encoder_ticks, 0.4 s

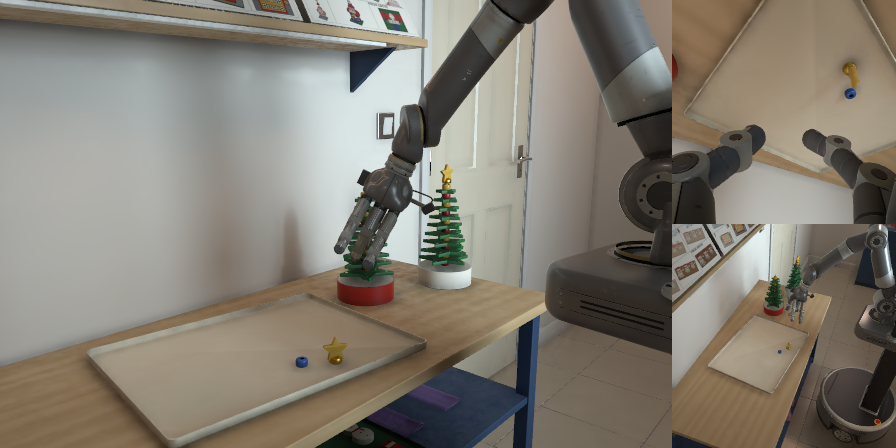R joints -20 17 -8 122 33 30 -162, 569 186 201, 29 32 -90, -68 73 4, 36, tips 0 -31 176, 30 122 159, 0 29 178, -30 125 157. Torso joints 731. Base. Camera -318 916 482, 78 -59 -20, -60 -80 -1
1821,2237,1957,3431,2422,2393,206,36,0,-31,176,30,122,159,0,29,178,-30,125,157,731,0,0,2048

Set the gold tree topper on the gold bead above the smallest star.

1925,2301,2175,3451,2423,2299,197,37,0,-31,176,30,125,157,0,29,178,-30,125,157,731,0,0,2048
